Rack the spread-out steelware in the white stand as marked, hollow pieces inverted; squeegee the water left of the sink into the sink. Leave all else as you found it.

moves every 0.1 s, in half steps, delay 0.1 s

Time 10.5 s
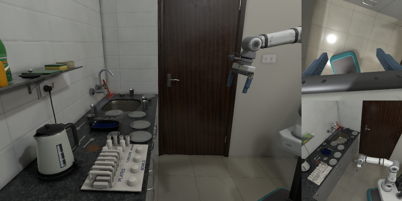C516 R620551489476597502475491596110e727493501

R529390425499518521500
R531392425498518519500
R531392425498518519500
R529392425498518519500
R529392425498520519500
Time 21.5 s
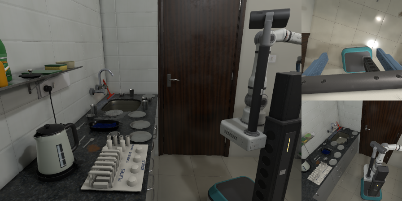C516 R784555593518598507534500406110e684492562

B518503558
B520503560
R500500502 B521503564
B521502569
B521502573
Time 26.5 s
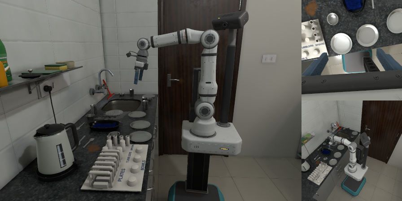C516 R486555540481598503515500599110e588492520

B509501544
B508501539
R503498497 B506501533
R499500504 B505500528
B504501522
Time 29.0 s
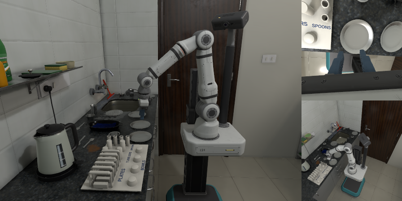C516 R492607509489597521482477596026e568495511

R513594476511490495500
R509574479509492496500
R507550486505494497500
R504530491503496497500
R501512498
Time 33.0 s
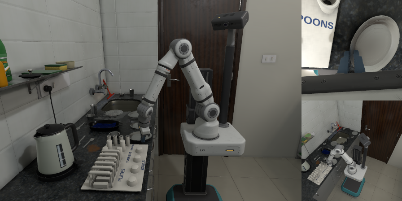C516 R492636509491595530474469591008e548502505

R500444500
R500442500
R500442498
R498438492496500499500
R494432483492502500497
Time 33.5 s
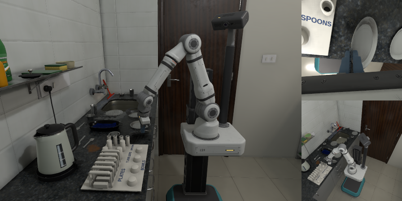C516 R492620508491595529474470592004e561497508

R485420465486506501500
R478412442480506503500
R468414419476506502505
R463418406474508502500
R458426395474508502500
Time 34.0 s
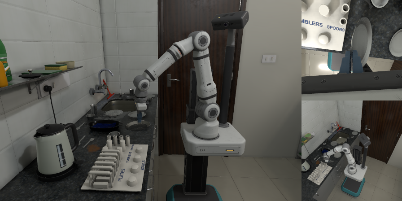C516 R486598494491599513479485597004e569495510

R456432389474508502500
R454440386474508502500
R453448384476508502500
R453454382476508504500
R452460380474508504500
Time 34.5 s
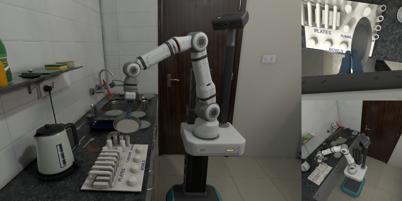C516 R475581464489599491486508599004e562497504

R449468377472508503500
R449476375472508503500
R449488375470508503500
R452500378470508503500
R456514395470510503500
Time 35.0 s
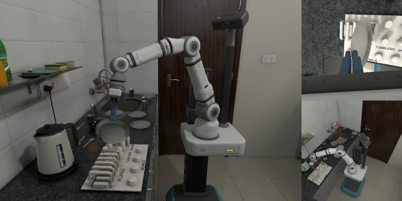C516 R462574431486593467492532594004e549504493

R465526416472510505500
R477528448478508503500
R487522472486504501500
R493514489
hold
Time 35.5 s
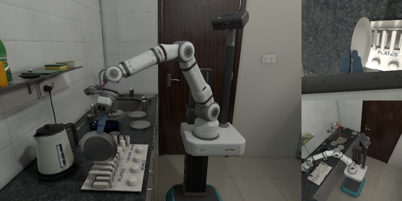C516 R455579414482585451497549587004e544507489

hold
hold
R500504502498502500490
R499510504496502501500
R499522504496500501500
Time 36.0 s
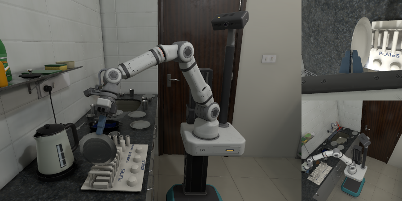C516 R455580414481585450497550586004e544507490

R500538502
R500552500
R500558500
R500558500
R500556500
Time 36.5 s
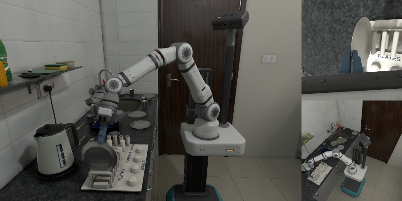C516 R455592415481584449497551586004e541509488

R500546500
R500536502
R500524502
R500514500
hold
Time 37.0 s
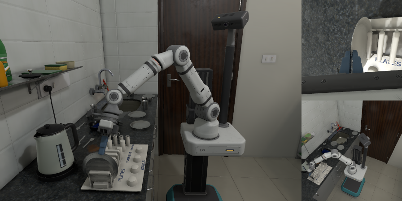C516 R455603415481584449497551586004e538511486

hold
R500504500500500500510
hold
hold
hold
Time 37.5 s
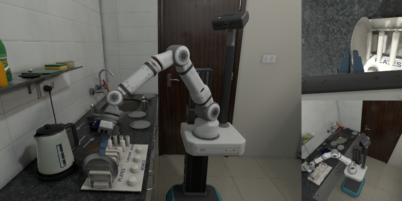C516 R455603415481584449497551586014e538512486

R503492503
R505480511
R508474525502500500500
R510474541503502497500
R514488565509504496500
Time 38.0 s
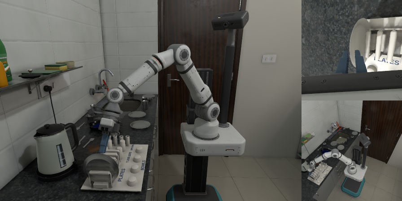C516 R456599418481584450497551586014e541509490

R518508592515504494500
R520524615521504493510
R521534629524506490500
R525536636524508490500
R525536638525508492500
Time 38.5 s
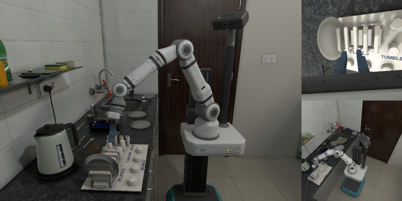C516 R461604446485592465504536593024e546504499

R526536640527506491500
R523536638526506489500
R525536638526508489500
R526534640526508489500
R526534640526506489500
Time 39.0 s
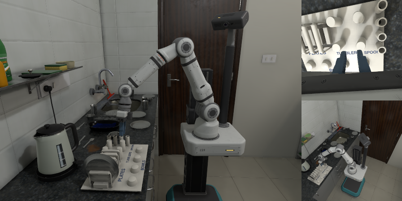C516 R468613483491599487513514598024e548502508

R524534640529506491500
R523534638529508491500
R525534638527508491500
R525534638526506489500
R525532638526506489500
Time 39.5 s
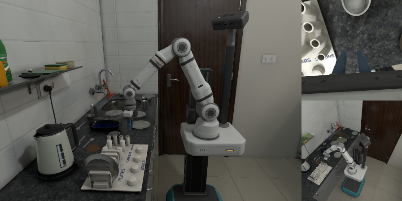C516 R475622520499599511519490598024e544503516

R523530626525506492500
R521526610521506493500
R514520583517504494500
R509512553512502497500
R505506528508502498500
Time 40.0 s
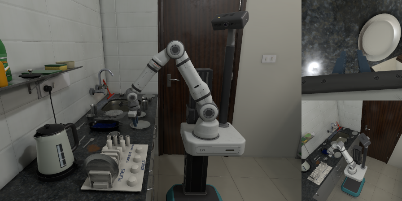C516 R480629548507596528522471593024e539506523

hold
R499500502
hold
R500500500
R500508502
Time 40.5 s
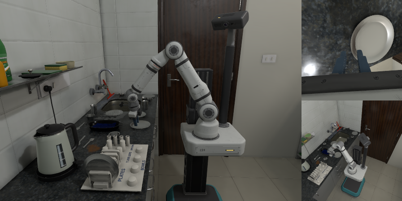C516 R480629551508595530523469592024e539506524

R500520508
R501534514498500500500
R502546516
R503542514
R502530508
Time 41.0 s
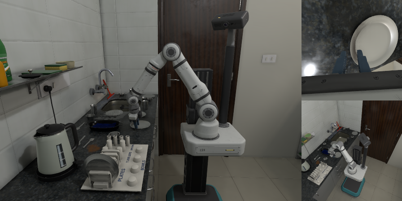C516 R481637554508595529523470592024e533510526

R501518504
R501512504
R501510504
R501510504500500500496
hold
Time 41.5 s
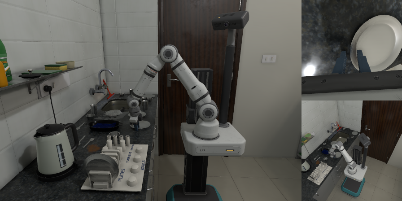C516 R481640555507595529523470593023e532511527

hold
R501508504502500500496
hold
R499506504502500500496
hold
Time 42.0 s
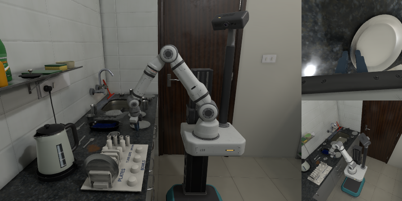C516 R481641555507595529523470593012e532511527

R498506500502500500497
hold
hold
R500506500498500500497
hold
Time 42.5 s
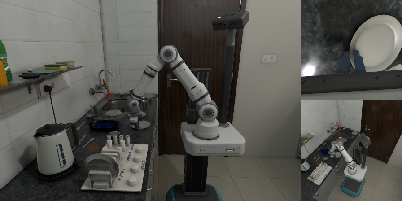C516 R481641555508595530523469592010e532511527

hold
R500496500
R500484500
R500464500
R500450500
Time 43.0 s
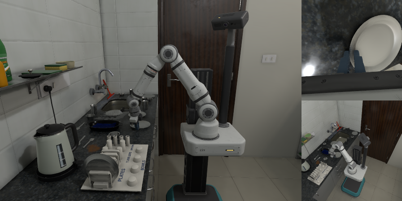C516 R481638555508595530523469592009e534509527

R498444499500500500497
R500444498500500500500
R500442500
R500442500
R498442490496498501505
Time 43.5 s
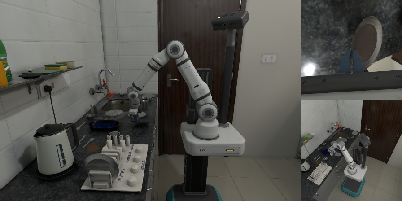C516 R481623555507595530523469592005e544503525

R494440475492498502500
R489436447486498501505
R483434420480496503500
R477438398478496503500
R476442384476496504500
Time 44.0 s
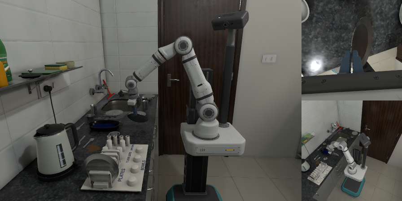C516 R478607542505598519521481596004e554499520

R473444379478496503500
R472448377478496503500
R472450375480496503500
R474452375480496503500
R474454375481496505500
